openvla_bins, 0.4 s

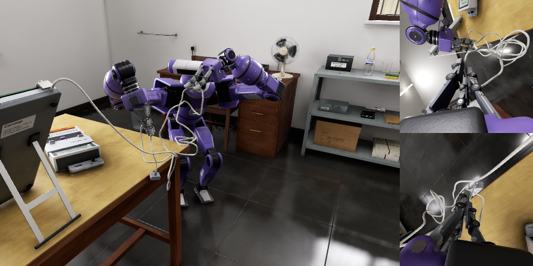R -195 -8 1136, 37 91 19, -93 38 -1, 0. L -26 -192 1220, -61 64 -47, 26 72 64, 4. Camera 1376, 1 -92 -40

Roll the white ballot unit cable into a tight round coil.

128 128 128 128 128 128 0 128 128 128 128 128 128 12
